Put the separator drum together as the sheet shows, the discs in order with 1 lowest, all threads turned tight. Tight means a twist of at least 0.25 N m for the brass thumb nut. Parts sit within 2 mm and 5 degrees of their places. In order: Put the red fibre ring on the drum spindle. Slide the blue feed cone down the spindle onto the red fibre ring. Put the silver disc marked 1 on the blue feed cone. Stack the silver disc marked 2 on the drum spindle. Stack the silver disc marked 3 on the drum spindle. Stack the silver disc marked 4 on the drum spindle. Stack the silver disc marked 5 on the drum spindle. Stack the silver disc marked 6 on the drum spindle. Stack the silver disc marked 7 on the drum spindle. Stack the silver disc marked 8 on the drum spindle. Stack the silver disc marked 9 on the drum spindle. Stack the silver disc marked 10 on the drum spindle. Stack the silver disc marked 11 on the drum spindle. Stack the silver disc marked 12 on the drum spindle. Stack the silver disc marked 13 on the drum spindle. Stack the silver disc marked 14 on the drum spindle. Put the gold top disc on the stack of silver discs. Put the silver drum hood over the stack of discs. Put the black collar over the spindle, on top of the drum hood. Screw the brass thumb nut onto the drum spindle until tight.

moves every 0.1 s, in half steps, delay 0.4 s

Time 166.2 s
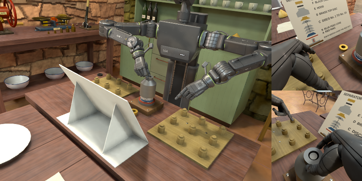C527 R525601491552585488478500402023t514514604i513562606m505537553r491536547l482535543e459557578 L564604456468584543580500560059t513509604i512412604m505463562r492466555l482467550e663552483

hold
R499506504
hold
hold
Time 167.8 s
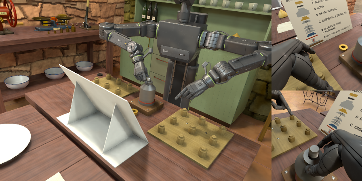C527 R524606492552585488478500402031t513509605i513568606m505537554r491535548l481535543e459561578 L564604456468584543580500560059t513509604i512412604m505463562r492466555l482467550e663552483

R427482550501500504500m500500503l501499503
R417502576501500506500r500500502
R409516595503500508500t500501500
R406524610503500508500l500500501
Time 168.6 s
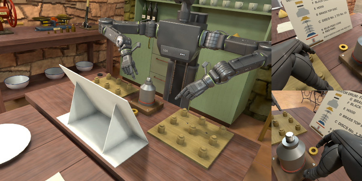C527 R503603507548587489478500403039t513504605i513575606m505536562r491534555l482533549e455557602 L564604456468584543580500560059t513509604i512412604m505463562r492466555l482467550e663553483

R414536625503500508500
R414536625503500508500
R414536625503500508500e558504614
R414536625503500508500e563506604
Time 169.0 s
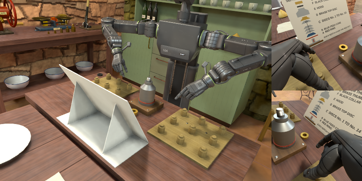C527 R489608525545589490478500402039t513504605i513575606m505536562r491534555l482533550e458558625 L564604456468584543580500560059t513509604i512412604m505463562r492466555l482467550e663553483

R416536622503498508500e561508592
R416536622503498508500e559506580
R416536622501498508500e557508568
R416538624501500508500e554508558
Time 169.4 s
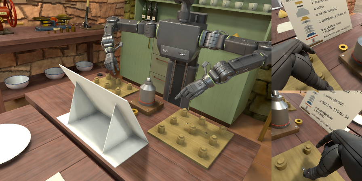C527 R476614545541591491478500403039t513504605i513575606m505536562r491534555l482533550e467559644 L564604456468584543580500560059t513509604i512412604m505463562r492466555l482467550e663553483

R416536624501500508500e548512547
R416536622503500508500
R416536622503500508500
R420532614503500508500
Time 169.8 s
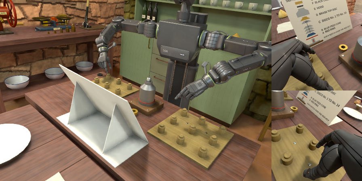C527 R462620564538592492478500402039t513504605i513575606m505536562r491534555l482533550e476560656 L564604456468584543580500560059t513509604i512412604m505463562r492466555l482467550e663553483

R427528604503500508500
R439524586503500508500
R452518568503498508500
R469512545
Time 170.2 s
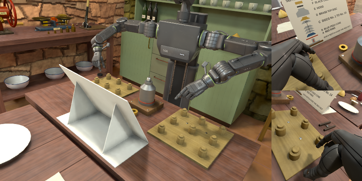C527 R447626585534594492478500403039t513504605i513575606m505536562r491534555l482533550e482562662 L564604456468584543580500560059t513509604i512412604m505463562r492466555l482467550e663553482

hold
hold
R501500504500500502500
hold
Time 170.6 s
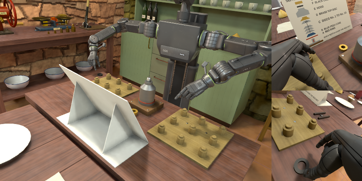C527 R439629595531595494478501402039t513504605i513575606m505536562r491534555l482533550e484563663 L564604456468584543580500560059t513509604i512412604m505463562r492466555l482467550e663553482

hold
R516510496t500501500i500499500
R531522493t500506500i500493500
R539540492t500501500i500499500
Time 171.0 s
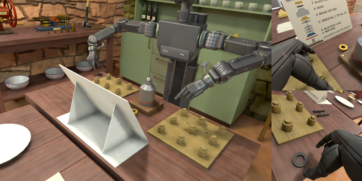C527 R439630596530595494478501402039t513504605i513575606m505536562r491534555l482533550e484563663 L564604456468584543580500560059t513509604i512412604m505463562r492466555l482467550e663553482

R535550493t500508500i500492500r500500499
R525552494t500498500i500503500r501500500e497514496
R514546498r500500501
R506530501r500500501
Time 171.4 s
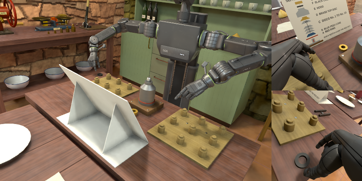C527 R442633595530595494478501402033t513507605i513571606m505536562r491534555l482533550e485563664 L564604456468585543580500560059t513509604i512412604m505463562r492466555l482467550e663553482

R502516502
hold
hold
hold
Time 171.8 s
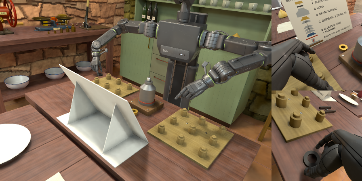C527 R445640594530595494478501402036t513506605i513573606m505536562r492534556l482533550e484565663 L564604456468585543580500560059t513509604i512412604m505463562r492466555l482467550e663553482

hold
hold
R502498500
R504498497
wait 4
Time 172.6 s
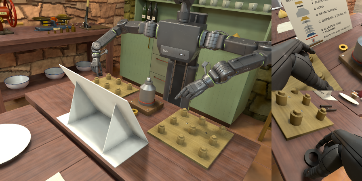C527 R445641594530595494478501402037t513506605i513573606m505536562r492534556l482533550e484565663 L564604456468584543580500560059t513509604i512412604m505463562r492466555l482467550e663553482

R500502502t500504500i500496500
R501504504t500510500i500490500
Rt500510500i500490500
Rt500510500i500489500
R502502502t500509500i500489500
Rt500509499i500494499
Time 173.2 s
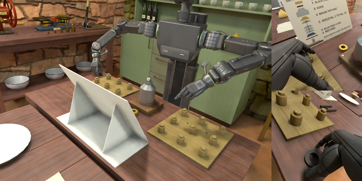C527 R445641594530595494478501402034t513507605i513572606m505536562r492534556l482533550e484565663 L564604456468584543580500560059t513509604i512412604m505463562r492466555l482467550e663553482

Rt500501499r500500499
Rt500505498i501491498m500500498r500500497l500500498
Rt500504499m500500497
R500498502t500507499i500490499l501500498
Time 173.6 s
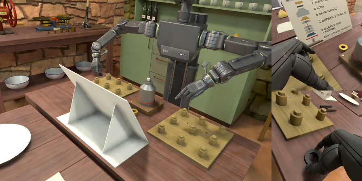C527 R445641594530595494478501402021t513516605i513564606m505536562r492534556l482533550e484565663 L564604456468584543580500560059t513509604i512412604m505463562r492466555l482467550e663553482

R500488502i500491499m500500497r500500498l501501498
R504476499
R516456485t501505499i501495499m500500497r500500498l500500498
R529442467i501496499m500501498r500501498l500500499
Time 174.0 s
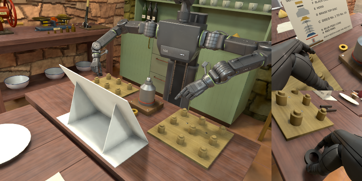C527 R445641594530595494478501402021t513516604i513563605m505536559r492534553l482533548e484565663 L564604456468584543580500560059t513509604i512412604m505463562r492466555l482467550e663553482

R550432442m500501499
R565430421t500505500l500501500
R575432407500500500500i500494500m500500501
R580436401t500506499
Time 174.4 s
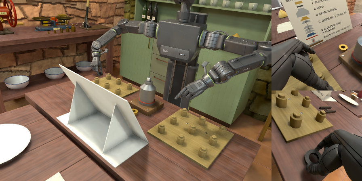C527 R446637593530595494478501402022t513515604i513563605m505536557r492534551l482533546e485563664 L564604456468585543580500560059t513509604i512412604m505463562r492466555l482467550e663553482

R583440398t500507499i500493499e472484478
R585442398t500509499i501491499m500500499r500500499l500500499e465492469
R585444396i501490498m500500498e455496460
R585448396t501509499r500501498e448498449
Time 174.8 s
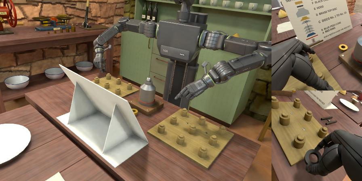C527 R456627581530595495478502402022t513515605i513563606m505537556r492535550l482534546e484559663 L564604456468585543580500560059t513509604i512412604m505463562r492466555l482467550e663553482

R587450395l500501499e442502436
R587450395t501509499i501492499
R587450395
R587452395
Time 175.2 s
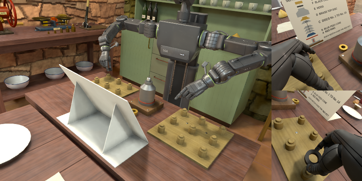C527 R470617562530595495478502402022t512515605i512562605m505537555r492535549l482534545e477558658 L564604456468585543580500560059t513509604i512412604m505463562r492466555l482467550e663553482

R587452395
R587454393
R587454393
R589456393e455486343 Le500502500
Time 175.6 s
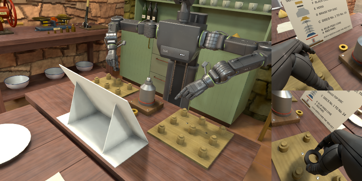C527 R481610548530595495479502402021t513516605i512562606m505537555r492536548l482535544e467558645 L564604456468585543580500560059t513509604i512412604m505463562r492466555l482467550e663553483

R589458393e467478339
R589458393e482476333 Le500494500
R587460393
R589462393
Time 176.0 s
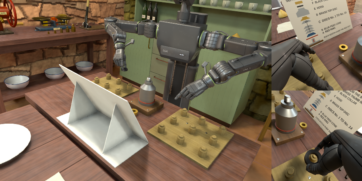C527 R495603531530595495479502402021t513516605i512563606m505537555r492536548l482535544e457558623 L564604456468585543580500560059t513509604i512412604m505463562r492466555l482467550e663553483

R589464393
R587470395
R580480405e542482366
R568492419e542488390
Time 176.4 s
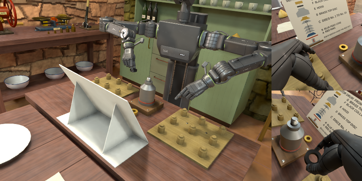C527 R510596511530595495478502402021t513516605i512563606m505537555r492536548l482535544e455554597 L564604456468584543580500560059t513509604i512412604m505463562r492466555l482467550e663553483

R546508446e531500426
R524518472
R507518493
R500512500t500506499i501493499
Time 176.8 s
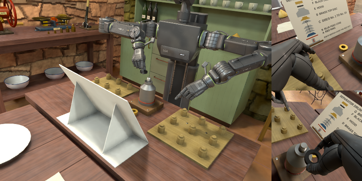C527 R521593497530595495478502402021t513516605i512563606m505537555r492536548l482535544e461552575 L564604456468584543580500560059t513509604i512412604m505463562r492466555l482467550e663553483

Rt500505499i501494499m500500501r500499501l500499501
hold
Rt501506499m500500502r500499502
Rl501500501
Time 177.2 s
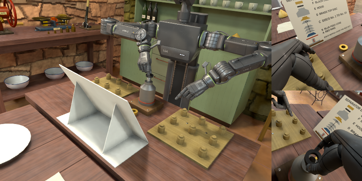C527 R525595491530595495478501402021t513516605i512563606m505537555r492536548l482535544e463553570 L564604456468584543580500560059t513509604i512412604m505463562r492466555l482467550e663553483

hold
hold
R499500504
hold
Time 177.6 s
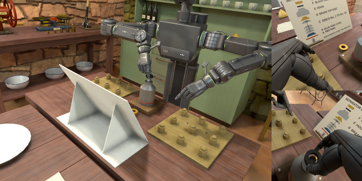C527 R525596491530595494478501402022t513515605i513562606m505537557r492535550l482534545e463553570 L564604456468584543580500560059t513509604i512412604m505463562r492466555l482467550e663553483

hold
R499498504
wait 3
R500498502500502500500
hold
R500504500
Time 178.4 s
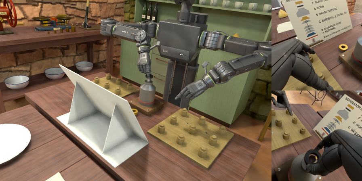C527 R525596492530595494478501402022t513515604i513562606m505537557r492535551l482534546e462553570 L564604456468584543580500560059t513509604i512412604m505463562r492466555l482467550e663553483

R500512502
R500520502
R500526502
R500526502
R498524502
hold
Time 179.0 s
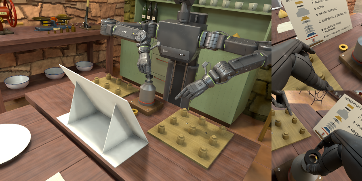C527 R525597491530595494477501403022t513515604i513562606m505537557r492535551l482534546e462554570 L564604456468584543580500560059t513509604i512412604m505463562r492466555l482467550e663553483

R498508502
hold
hold
hold
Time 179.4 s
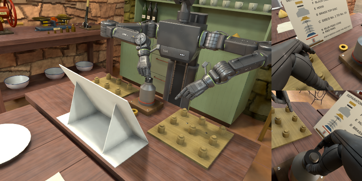C527 R525601491530595494477501403022t513515604i513562606m505537557r492535551l482534546e462557570 L564604456468584543580500560059t513509604i512412604m505463562r492466555l482467550e663553483

R501500504t501505499i500496499
R501502504t500502500i500499500
Rt500499500i500501500
Rt500498500i500501500
Rt500498500i500502500
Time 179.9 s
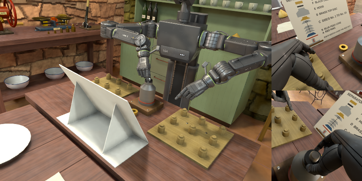C527 R525602491530595494477501403022t513515604i513562606m505537557r492535551l482534546e462557570 L564604456468584543580500560059t513509604i512412604m505463562r492466555l482467550e663553483

R498498502t500497500i500502500
R488494504t500495500i500506500m500500501r500500501l500500501
R477488508t500490500i500510500m500500503r500500502
R463474510i500509500m500500504r500499504l500500501
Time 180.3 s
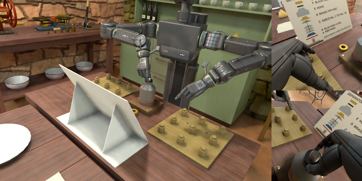C527 R525602491530595494477501403024t513513604i513564605m505537557r492535551l482534546e462557570 L564604456468584543580500560059t513509604i512412604m505463562r492466555l482467550e663553483

R453464511500498500500m500500504r500499503l500500501
R444472507499486504500l500500501
R443492497498472510500r500500501l500500501
R448522480496462515500l500499503e496500513 Le498498498
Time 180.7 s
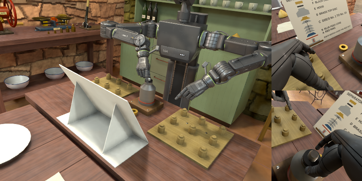C527 R523601492530595494477501403036t513506605i513572606m505537559r492534552l482534546e461556572 L564604456468584543580500560059t513509604i512412604m505463562r492466555l482467550e663553483

R454544465496458515500
R464560453495456517500
R471570446495454517500
R477574445495454517500
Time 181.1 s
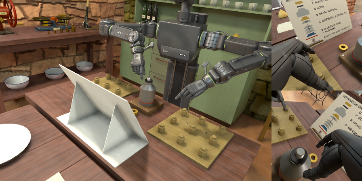C527 R515598492528596496486500401041t513503604i513576606m505537562r492534555l482534548e459555577 L564604456468584543580500560059t513509604i512412604m505463562r492466555l482467550e663553483

R481576442495454517500
R483576444495456517500
R485574444495456517500
R486570448494454515500
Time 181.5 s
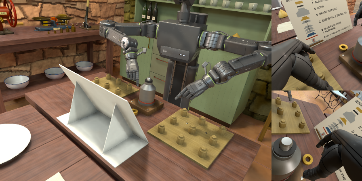C527 R508609484519598501513498401041t513502604i513576606m505537562r492534555l482533550e461559572 L564604456468584543580500560059t513509604i512412604m505463562r492466555l482467550e663553483

R486564452495454517500
R488554461494454515500
R489542471494456515500
R493526483496468511500
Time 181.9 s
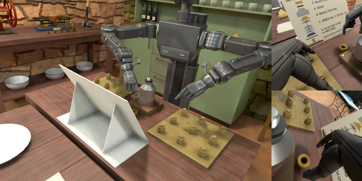C527 R506619476511599502534498406041t513502604i513576606m505537562r492534555l482533550e466566564 L564604456468584543580500560059t513509604i512412604m505463562r492466555l482467550e663553483

hold
hold
hold
hold
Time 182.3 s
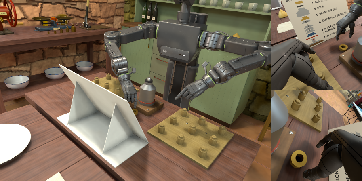C527 R503628469502600501558500418041t513502604i513576606m505537562r492534555l482533550e471571557 L564604456468584543580500560059t513509604i512412604m505463562r492466555l482467550e663553483

hold
R510510511e500498500
R521522519
R528538524
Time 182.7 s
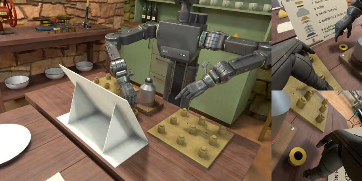C527 R503629468500600501560500420041t513502604i513576606m505537562r492534555l482533550e472572557 L564604456468584543580500560059t513509604i512412604m505463562r492466555l482467550e663553483

R526548522498500502500
R517550518
R510546511
R505532505
hold
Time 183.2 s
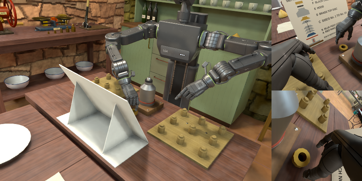C527 R506633470500600501560500420041t513502604i513576606m505537562r492534555l482533550e472573558 L564604456468584543580500560059t513509604i512412604m505463562r492466555l482467550e663552483

hold
hold
hold
R499500504t500502500i500498500
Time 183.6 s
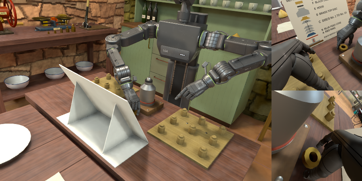C527 R508640472499600500560500420041t513502604i513576606m505537562r492534555l482533550e472576558 L564604456468584543580500560059t513509604i512412604m505463562r492466555l482467550e663552483

R499500506500500498500t500508500i500493500
Rt500512500i500489500
R501498504t500511500i500489500
Rt500499500i500499500
Rt501503500i501495500m500500499l500500499
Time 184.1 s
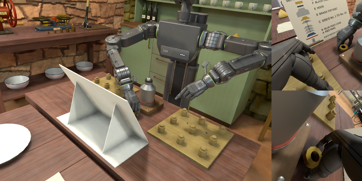C527 R508640472499600500560500420037t513505605i513573606m505537562r492534555l482533550e472576558 L564604456468584543580500560059t513509604i512412604m505463562r492466555l482467550e663552483

Rt501511498i502488498m500500497r500500498l500500498
R500496502t501516498i502484497l501500498
R500486502m500500497r500500497l501500498
R501472504t501520496i501481496m500500497l501500498
R499446506r500500498
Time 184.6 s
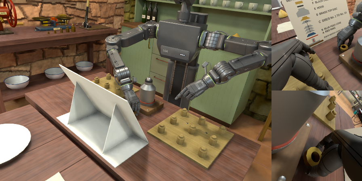C527 R508640472500600500560500420027t513511605i513566606m505537561r492534555l482533549e472577558 L564604456468584543580500560059t513509604i512412604m505463562r492466555l482467550e663552483

R498424512m500500497r500500498l500500498e483458507
R497398519r500500498e476440514
R498380527500498500500
R501370532500490500500m500500498r499500498l500500498
